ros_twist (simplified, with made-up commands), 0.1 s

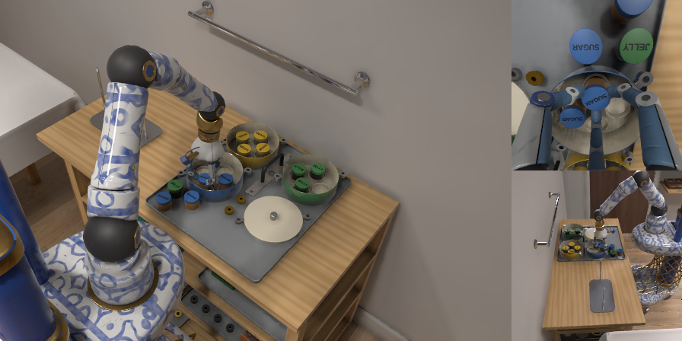R 462 118 56, -11 0 -99, 50 86 -6, 37, tips 0 -28 146, 23 13 146, -23 12 146. Base. Camera -269 -582 1121, 57 41 -71, 62 -78 5

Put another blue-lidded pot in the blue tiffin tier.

twist: {linear: {x: 0.000, y: 0.001, z: -0.008}, angular: {x: 0.00, y: 0.00, z: 0.00}}
gripper: {position: 0.023}
thumb: {thumb_x: 0.000, thumb_y: 0.000, thumb_z: 0.000}
index: {index_x: 0.000, index_y: 0.000, index_z: 0.000}
middle: {middle_x: 0.000, middle_y: 0.000, middle_z: 0.000}
cmd_vel: {linear: {x: 0.000, y: 0.000}, angular: {z: 0.00}}
